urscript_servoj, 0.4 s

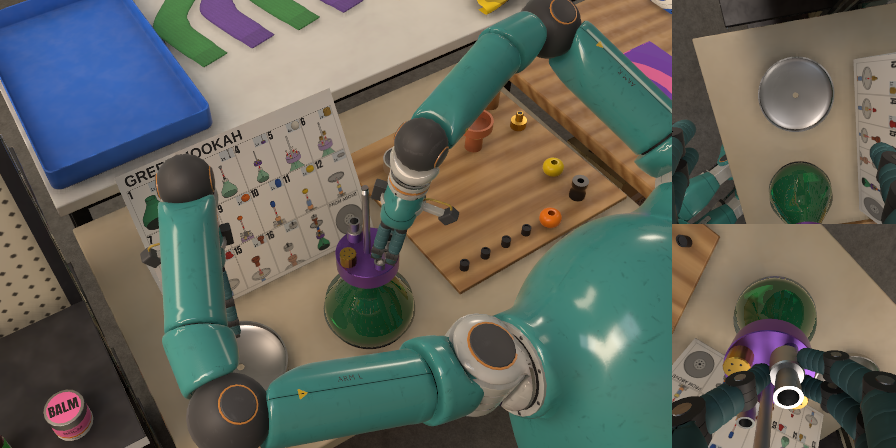R joints 148 28 -81 101 -73 80 161, 370 139 243, 17 10 -98, -55 83 -1, 17, tips 0 -17 145, 12 18 146, -12 16 146. L joints 131 103 -81 103 -70 103 10, 453 405 273, 1 0 -100, 93 -36 0, 126, tips 0 75 145, 12 -74 147, -12 -74 147. Torso joints 348. Base. Camera -228 661 1231, 53 -37 -76, -63 -78 -5
servoj([2.5816, 0.4895, -1.4061, 1.7620, -1.2719, 1.3948, 2.8152]) # right
rq_move(220) # right
set_thumb([0.000, -0.017, 0.145]) # right
set_index([0.012, 0.018, 0.146]) # right
set_middle([-0.012, 0.016, 0.146]) # right
servoj([2.2917, 1.7994, -1.4193, 1.7998, -1.2302, 1.8008, 0.1710]) # left
rq_move(0) # left
set_thumb([0.000, 0.075, 0.145]) # left
set_index([0.012, -0.074, 0.147]) # left
set_middle([-0.012, -0.074, 0.147]) # left
set_torso([0.348])
set_base([0.000, 0.000, 0.0000])

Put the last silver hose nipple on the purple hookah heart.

servoj([2.5735, 0.4590, -1.4131, 1.7261, -1.2864, 1.3836, 2.8064]) # right
rq_move(250) # right
set_thumb([0.000, -0.003, 0.140]) # right
set_index([0.012, 0.007, 0.142]) # right
set_middle([-0.012, 0.005, 0.142]) # right
